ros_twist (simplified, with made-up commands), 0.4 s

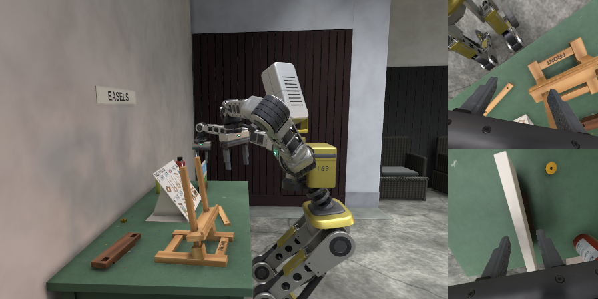R 507 -543 864, 0 -1 -100, 100 0 0, 40. L 269 165 985, -10 -3 -99, 73 67 -9, 78. Base. Camera 240 1257 1198, 7 -99 -14, -100 -7 -1

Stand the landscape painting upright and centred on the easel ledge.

right_twist: {linear: {x: -0.003, y: 0.000, z: -0.077}, angular: {x: 0.01, y: -0.01, z: 0.02}}
right_gripper: {position: 0.040}
left_twist: {linear: {x: 0.000, y: 0.000, z: 0.000}, angular: {x: 0.00, y: 0.00, z: 0.00}}
left_gripper: {position: 0.078}
cmd_vel: {linear: {x: 0.000, y: 0.000}, angular: {z: 0.000}}
